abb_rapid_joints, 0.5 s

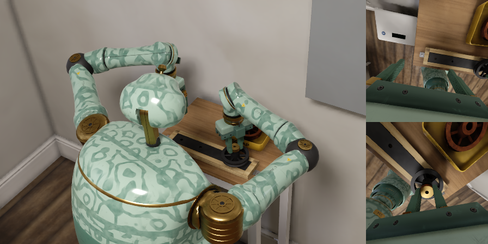R joints 100 8 -82 95 -135 121 155, 466 27 87, 0 0 -100, 94 -35 0, 29. L joints 120 65 -92 121 144 -120 106, 435 287 153, -1 0 -100, 13 -99 0, 110. Torso joints 217. Base. Camera -486 -813 1294, 50 57 -65, 69 -71 -9
T_ROB_R: MoveAbsJ [99.8,7.9,-81.8,94.6,-135.0,121.3,155.1], vmax, fine, tool0;
T_ROB_R: g_MoveTo 28.9;
T_ROB_L: MoveAbsJ [120.3,64.8,-92.2,121.4,144.1,-120.1,105.6], vmax, fine, tool0;
T_ROB_L: g_MoveTo 109.6;
Set_torso [217.1];
Set_base [0.0,0.0,0.0];

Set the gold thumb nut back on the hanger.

T_ROB_R: MoveAbsJ [99.7,7.8,-81.9,94.5,-135.0,121.3,155.2], vmax, fine, tool0;
T_ROB_R: g_MoveTo 41.9;
